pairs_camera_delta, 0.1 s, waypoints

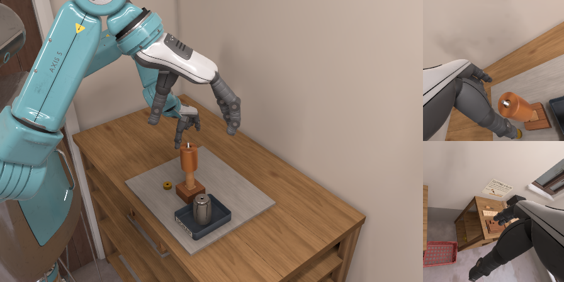R -29 -31 613, 1 81 58, 99 7 -10, 96, tips 15 -12 123, 21 106 124, 4 106 125. L -73 -15 1292, 1 81 59, -53 50 -68, 69, tips 15 11 123, 15 -103 125, 6 -43 74. Base. Camera 1005, -1 -81 -58

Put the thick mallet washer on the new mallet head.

R: position x=+0 y=+0 z=+1 rotation rx=-0.1 ry=+0.1 rz=-0.1 | L: position x=+7 y=+3 z=-21 rotation rx=-0.4 ry=-0.2 rz=-0.1 grip=-20 thumb thumb_x=+1 thumb_y=-16 thumb_z=-2 index index_x=+0 index_y=+13 index_z=+1 middle middle_x=+0 middle_y=+0 middle_z=+0 | base forward=-1 left=+0 turn_left=+0.0
